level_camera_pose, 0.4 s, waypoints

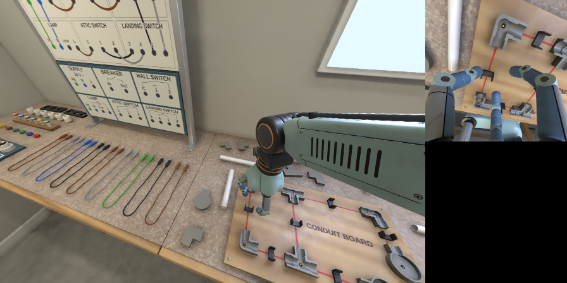R 136 418 219, 1 100 -1, 87 -1 -49, 52, tips 0 -34 147, 30 17 147, -30 17 147. Base. Camera 483, 0 65 76, 100 0 0
R534605305501600499587499451052t500500500i500500500m500500500 B500500500

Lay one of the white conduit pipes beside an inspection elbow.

R519605330500600500596500472052
